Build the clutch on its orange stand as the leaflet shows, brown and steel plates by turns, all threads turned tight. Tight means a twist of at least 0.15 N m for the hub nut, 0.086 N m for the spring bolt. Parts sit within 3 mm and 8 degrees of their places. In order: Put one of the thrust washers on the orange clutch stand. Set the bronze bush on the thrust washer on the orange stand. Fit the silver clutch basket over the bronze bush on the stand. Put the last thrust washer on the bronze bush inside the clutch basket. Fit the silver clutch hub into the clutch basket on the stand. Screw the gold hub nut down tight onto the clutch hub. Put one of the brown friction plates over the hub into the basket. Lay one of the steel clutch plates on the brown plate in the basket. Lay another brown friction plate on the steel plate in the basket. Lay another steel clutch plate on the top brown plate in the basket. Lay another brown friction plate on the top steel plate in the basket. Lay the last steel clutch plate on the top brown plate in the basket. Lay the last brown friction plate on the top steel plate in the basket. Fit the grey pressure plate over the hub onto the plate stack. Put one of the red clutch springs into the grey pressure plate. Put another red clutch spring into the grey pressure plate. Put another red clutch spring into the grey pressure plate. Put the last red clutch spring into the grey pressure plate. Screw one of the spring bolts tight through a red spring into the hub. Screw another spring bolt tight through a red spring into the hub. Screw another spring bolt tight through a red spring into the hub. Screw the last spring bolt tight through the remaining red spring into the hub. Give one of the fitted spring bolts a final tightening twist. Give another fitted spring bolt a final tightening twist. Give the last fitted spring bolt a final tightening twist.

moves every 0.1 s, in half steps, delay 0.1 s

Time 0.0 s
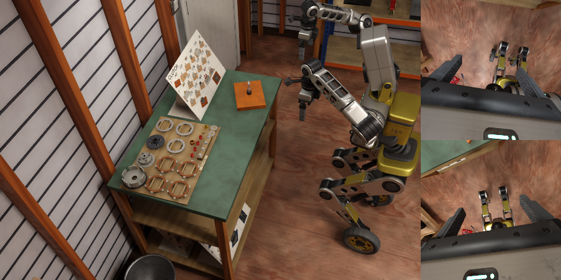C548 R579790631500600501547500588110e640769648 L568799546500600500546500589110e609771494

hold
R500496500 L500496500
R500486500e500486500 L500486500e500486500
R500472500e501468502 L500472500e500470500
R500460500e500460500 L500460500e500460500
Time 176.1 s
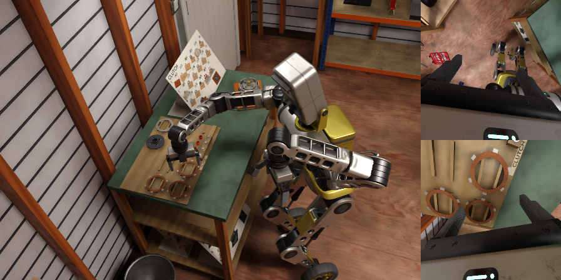C548 R432856523500600501598500517110e474815576 L524766432500600500473500596110e590739422

R462540443
R476548463
R486550480
R493544492
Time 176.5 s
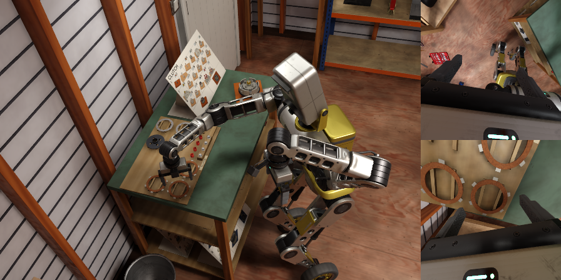C548 R425865511500600500598500518110e475817563 L524766432500600500474500596110e590739422

R498530497
R500514500
R500506500
hold
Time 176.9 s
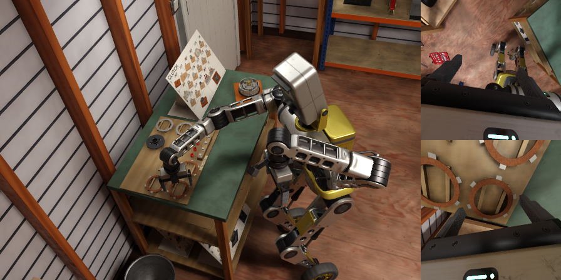C548 R425870511500600500598500518110e475818563 L524766432500600500473500596110e590739422

hold
R503512501
R503522501
R501522502
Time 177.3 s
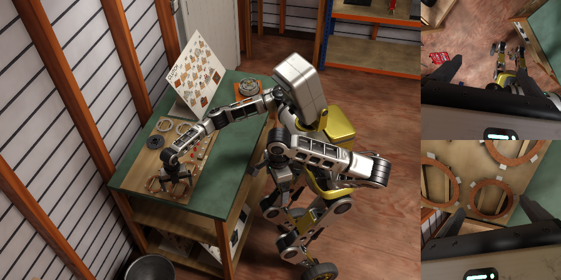C548 R425872511500600500598500518110e475820563 L524766432500600500473500596110e590739422

R500516500e500498500
R500510500e500496500
hold
hold
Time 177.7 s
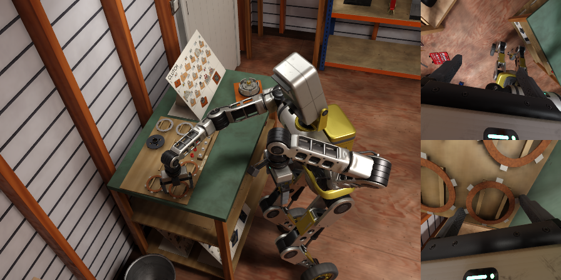C548 R425875511500600500598500518110e476820563 L524766432500600500474500596110e590739422

hold
R500500500500500500497
hold
R500500500500500500497
hold
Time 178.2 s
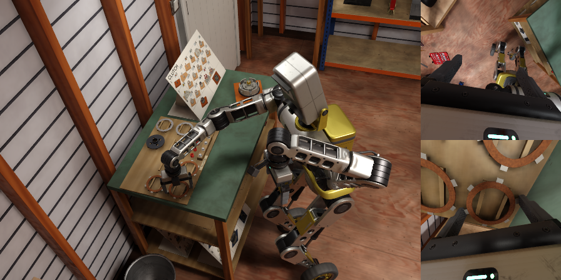C548 R425875511500600500598500518107e476820563 L524766432500600500473500596110e590739422

R501488502
R501468502500498500496
R509450516500498500509
R522444538500496500500
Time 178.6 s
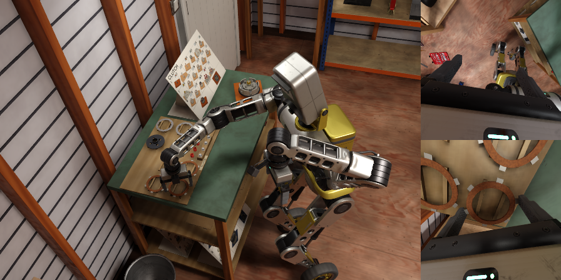C548 R426869512500600500598500519106e475818566 L524766431500600500473500596110e590739422

R538452561500494500500
R550468578502492499500
R555480586501492497500
R557486590501492497500e528502604
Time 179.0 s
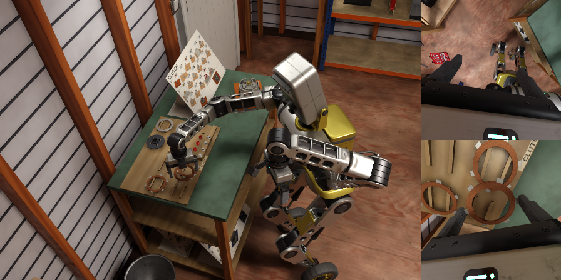C548 R436861528499600500597501525107e477819587 L524766432500600500474500596110e590739422

R555486591499492498500e534494603
R557488590501492497500
R557488590501494497500
R557486590499494498500
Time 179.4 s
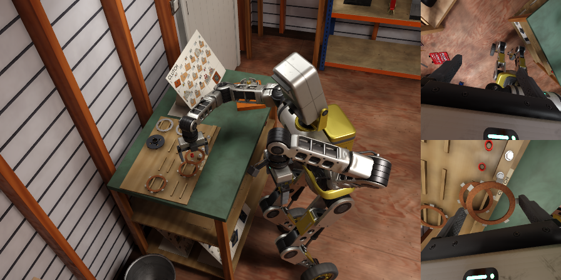C548 R448858548499600500595501530107e485817608 L524766432500600500473500596110e590739422

R556486592499492498500
R555486591502492499500
R555486591502492499500
R557488590499492498500
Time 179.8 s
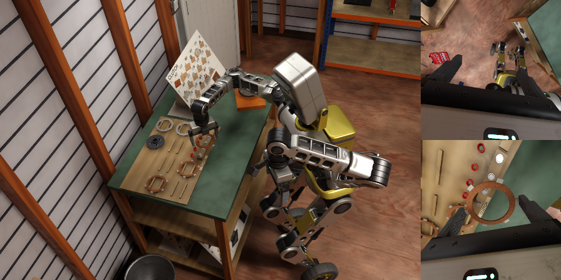C548 R460855569499600500593501536107e500812627 L524766432500600500473500596110e590739422

R557486590499492498500
R555486591499494498500
R554486589500494500500
R554486589500492500500
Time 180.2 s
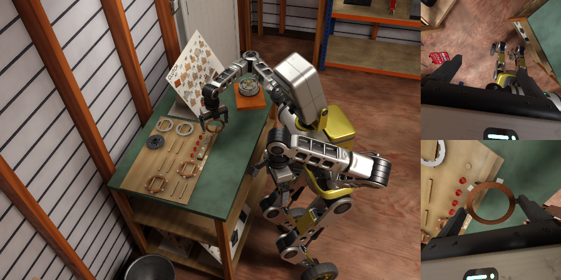C548 R472852589499600500591501541107e522799640 L524766432500600500473500596110e590739422

R555486591500492500500
R555484591500494500500e609442508
R557484590502494499500
R555486591502492499500
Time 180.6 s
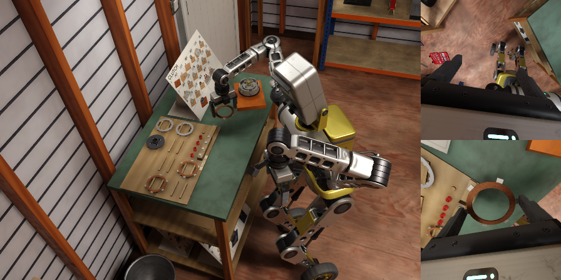C548 R484849609500600500589500546107e547786643 L524766432500600500473500596110e590739422

R555486591500492500500
R554486589500494500500
R556486588500492500500
R555486591500492500500e568494477
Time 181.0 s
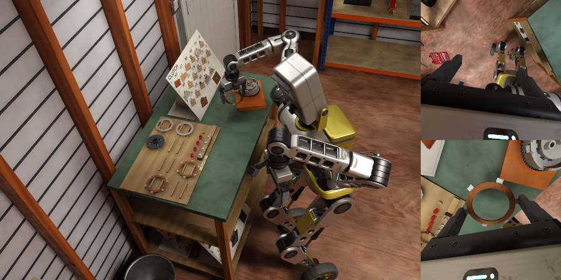C548 R496846629499600500586501551107e567779639 L524766432500600500473500596110e590739422

R554486589502492499500e555500480
R553486587502492499500
R552488581502494499500
R545492573500494500500
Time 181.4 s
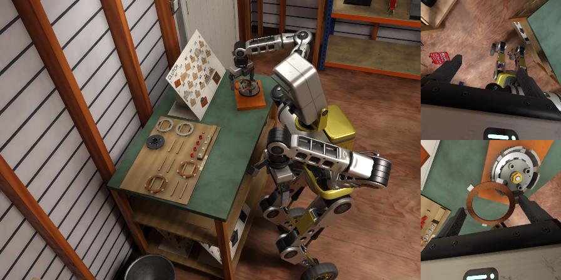C548 R507843648500600500583500555107e578778634 L524766432500600500473500596110e590739422

R536504558500494500500
R527520542502496499500
R516528528502498499500
R507526512
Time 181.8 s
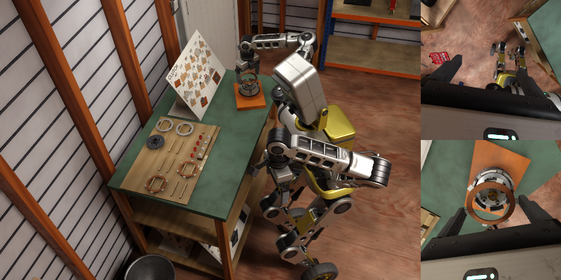C548 R514846658500600500581500558107e580780634 L524766432500600500473500596110e590739422

R502518503
hold
hold
hold
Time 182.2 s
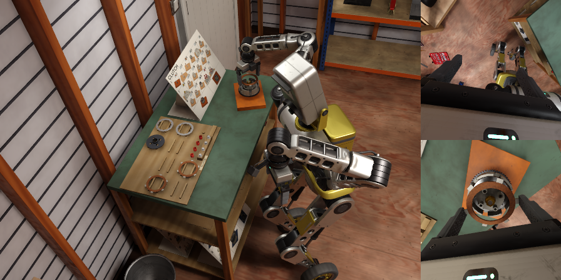C548 R514849659500600500581500558107e580780634 L524766432500600500473500596110e590739422

R500516500
R498532501
R498532501
R500524500
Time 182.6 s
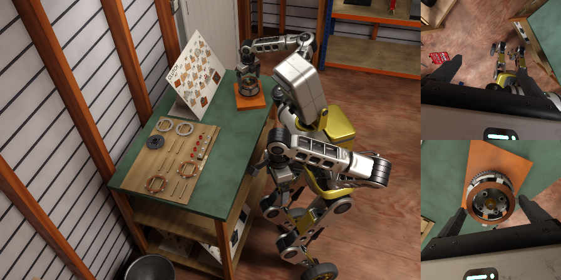C548 R514854659500600500581500558107e579781635 L524766432500600500474500596110e590739422

hold
R500502500
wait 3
R500502500
hold
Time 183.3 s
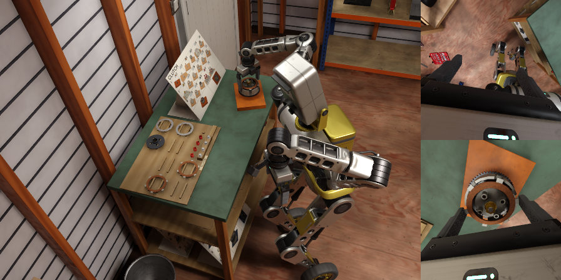C548 R514855659500600500581500558107e579782635 L524766432500600500474500596110e590739422

R500506500
R500510500
R500510500
R500510500
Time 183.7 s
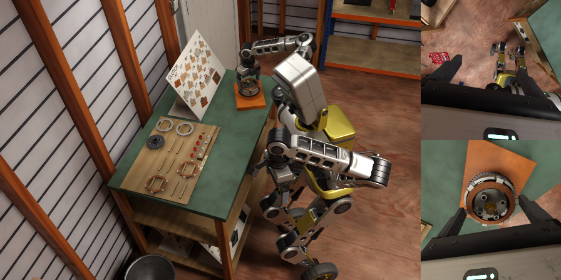C548 R514857659500600500581500558107e579782635 L524766432500600500473500596110e590739422

R500512500
R500512500e501510502
R500510500
R500510500
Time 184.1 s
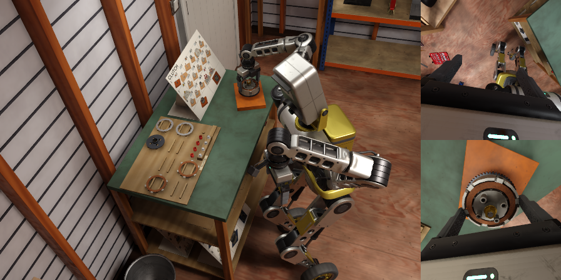C548 R514859659500600500581500558107e579784635 L524766432500600500473500596110e590739422

R500508500
hold
hold
R500500500500500500510
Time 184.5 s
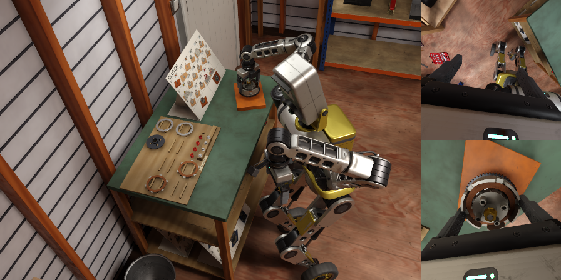C548 R514861659500600500581500558107e579784636 L524766432500600500474500596110e590739422

hold
hold
R500482500
R500454500
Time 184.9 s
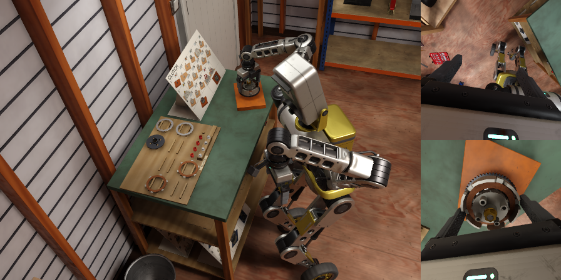C548 R514860659500600500581500558110e579784635 L524766432500600500473500596110e590739422

R493430495500502500500
R482418489500504500500
R460438475500506500500
R432476459500510500500
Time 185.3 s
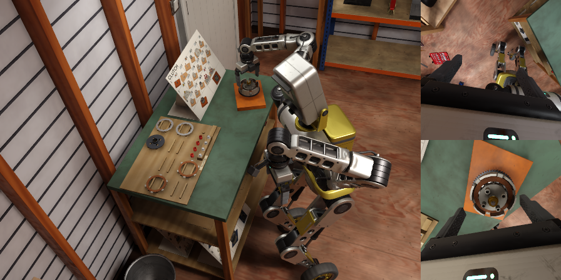C548 R511845657500600500583500556110e578779635 L524766432500600500474500596110e590739422

R414504448499510498500e435510531
R411514446499510498500
R413518446500510500500
R413518446501510502500
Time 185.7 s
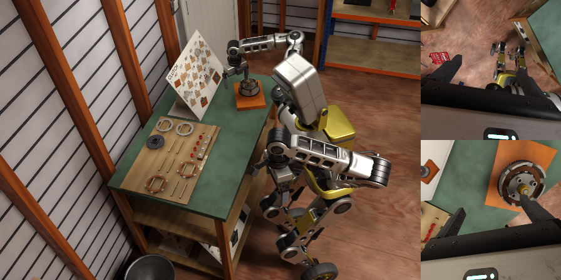C548 R493845645501600500587499550110e561781641 L524766432500600500474500596110e590739422

R413518446501510502500
R413518446500510500500
R413518446498510501500
R412518447500510500500
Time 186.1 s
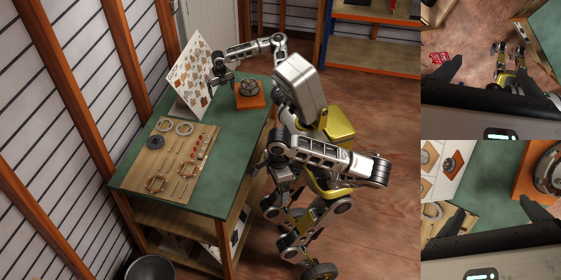C548 R473849633500600500590500543110e542788643 L524766432500600500473500596110e590739422

R413518446500510500500
R413518446500510500500
R414518448501510502500
R413518446501510502500
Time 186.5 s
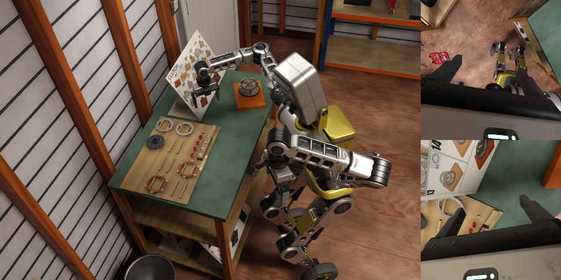C548 R454853621501600500594499535110e521800640 L524766432500600500473500596110e590739422

R413518446501510502500
R416520447500510500500e415538450
R427528454500508500500e431524452
R440538465501508502500e448522458
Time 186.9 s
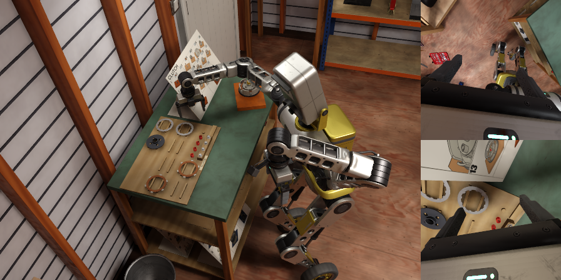C548 R436857609501600500596499528110e502809629 L524766432500600500474500596110e590739422

R459546477501506502500
R476548486501504502500
R489542493501504502500
R496532498
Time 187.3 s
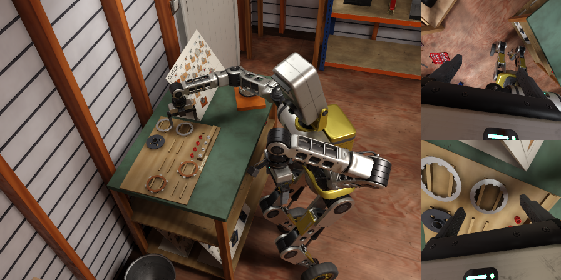C548 R428867604500600500597500523110e497814624 L524766432500600500474500596110e590739422

R500520500
hold
hold
R500500500500500500491
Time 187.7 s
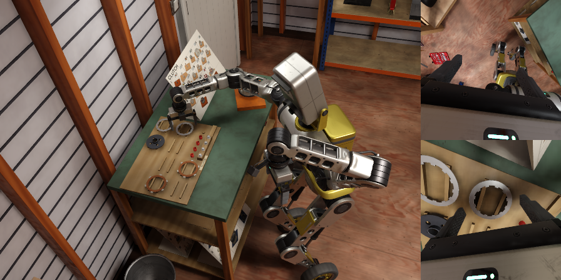C548 R428871604500600500597500523110e497814623 L524766432500600500473500596110e590739422

R500510500500504500500
R500520500500506500500
R500522500
R499516498500502500500
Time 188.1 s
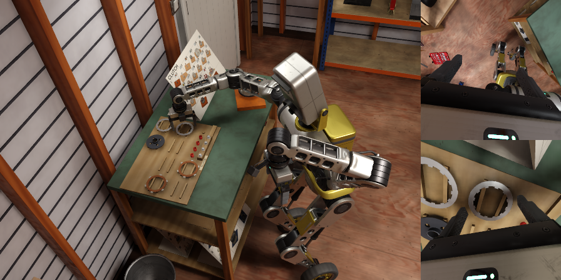C548 R428874604500600500598500520101e497816623 L524766432500600500473500596110e590739422

R499508498
hold
hold
R500500500498500501497
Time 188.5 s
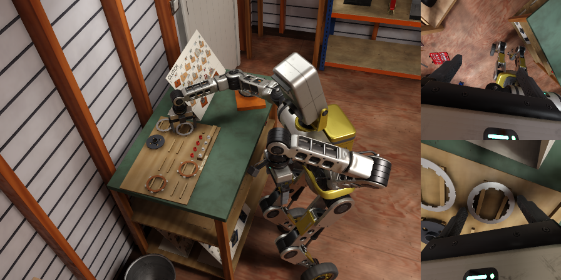C548 R427875604500600500598500519101e497816623 L524766432500600500473500596110e590739422

hold
R500500500500500500497
R500500500
R500500500500500500497
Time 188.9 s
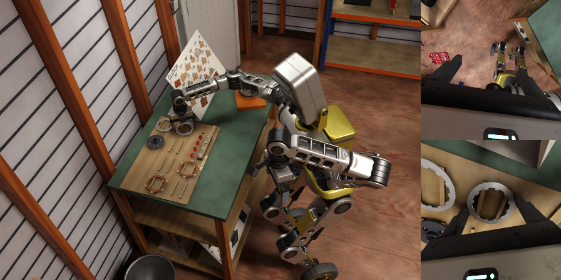C548 R427875604500600500598500519095e497816623 L524766432500600500473500596110e590739422

hold
R500500500500500500497
hold
R500496500
R501478502
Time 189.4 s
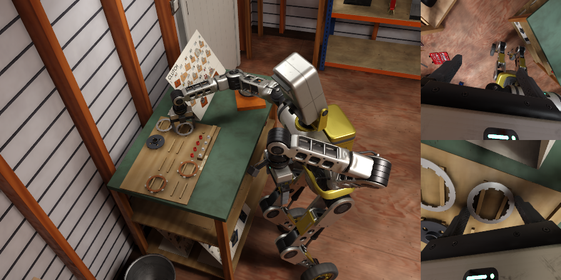C548 R427875604500600500598500519091e497816623 L524766432500600500473500596110e590739422

R505458501
R524442505
R545434513500502500500
R567438519
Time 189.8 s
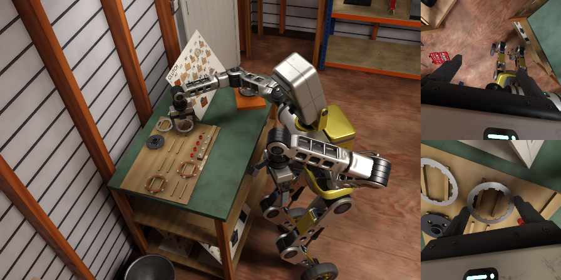C548 R431865605499600500598501519091e502811628 L524766432500600500473500596110e590739422

R582450522499502498500
R590456524499504498500
R591458526
R591460526
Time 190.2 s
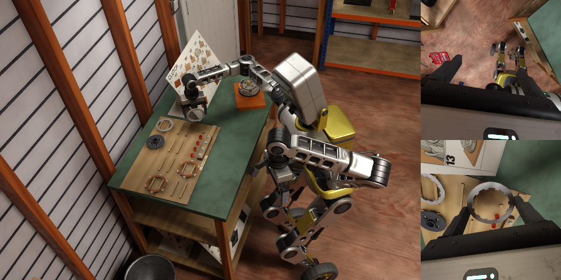C548 R449854610499600500599501517091e518802639 L524766432500600500473500596110e590739422

R593462525499502498500
R592464530499504498500
R591466537e598448510
R590472543499502498500e600456502
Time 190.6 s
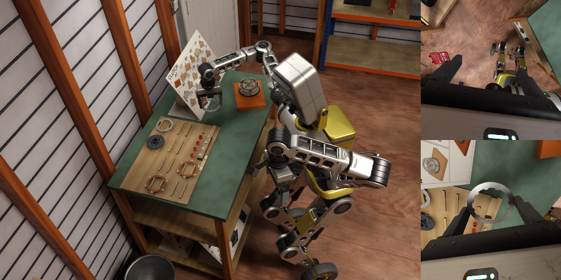C548 R469846617500600500599500515091e539789643 L524766432500600500473500596110e590739422

R587476551500504500500e604458493
R583482558e600466486
R578486563499502498500e588476481
R573492571499502498500e582482478
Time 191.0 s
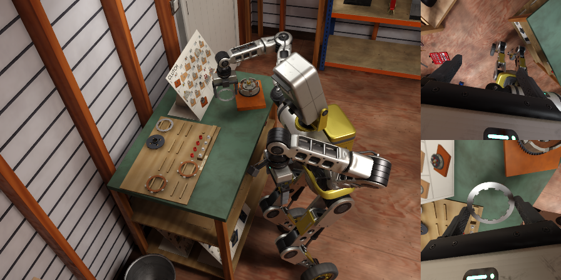C548 R488841629499600500599501514091e562782641 L524766432500600500474500596110e590739422

R570498577500502500500e574488476
R566500577500502500500e560494477
R562502575e548498479
R557504566500502500500e538502482
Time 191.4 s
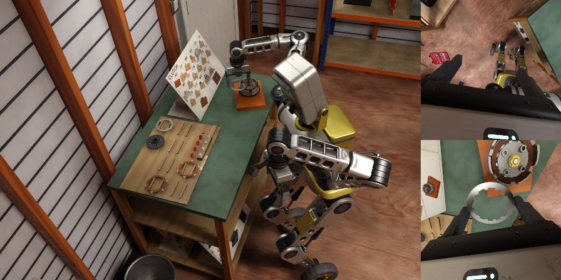C548 R503841646500600500599500512091e576780636 L524766432500600500473500596110e590739422

R549508557502504499500
R537520543
R523530528
R512530516
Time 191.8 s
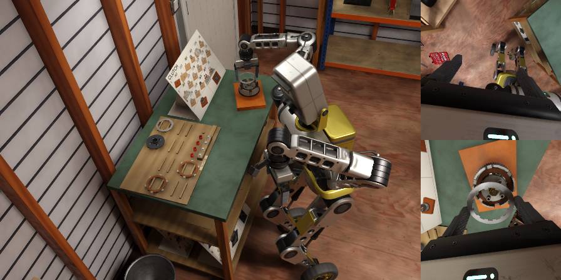C548 R513844657500600500599500510091e581781634 L524766432500600500474500596110e590739422

R504524507
R500514500
hold
R500500500
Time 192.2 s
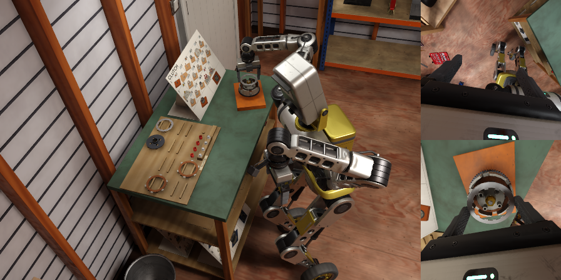C548 R514849658500600500599500511091e581782634 L524766432500600500473500596110e590739422

hold
R498502501
R498516501
R501532502
R501532502
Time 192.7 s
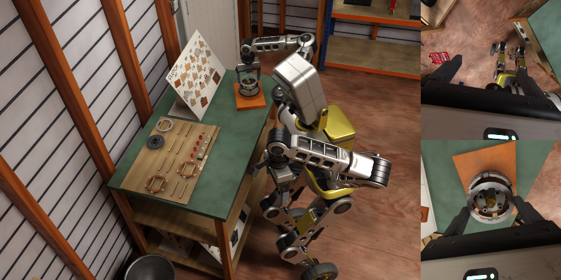C548 R514852659500600500599500510091e580783635 L524766432500600500473500596110e590739422

R500522500
R500512500
hold
hold
